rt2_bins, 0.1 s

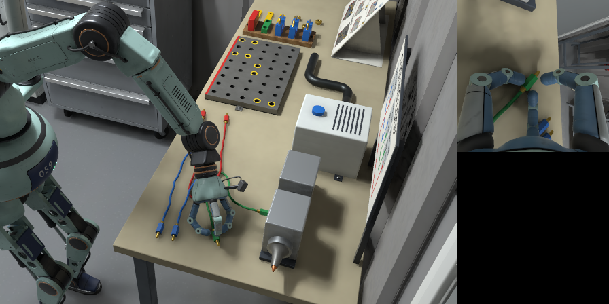R 630 -106 16, 37 -59 -72, -56 -76 34, 29, tips 0 -22 133, 19 11 132, -20 11 132. Base. Camera 839 -858 1053, -18 70 -69, 96 28 4

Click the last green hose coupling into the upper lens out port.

0 128 128 127 128 128 128 220 128 128 128 128 128 128 128 128 128 128 128 128
